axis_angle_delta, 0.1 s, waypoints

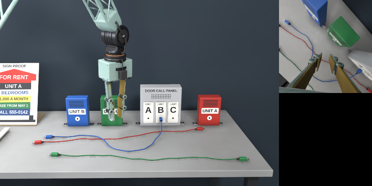R 769 16 102, 3 4 -100, 96 -29 2, 34. Base. Camera -195 -756 584, 79 53 -30, 56 -83 0

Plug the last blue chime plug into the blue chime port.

position: -4.3 4.8 0.0; rotation: 0.03 0.08 1.00 13.0
base: 0.0 0.0 0.0
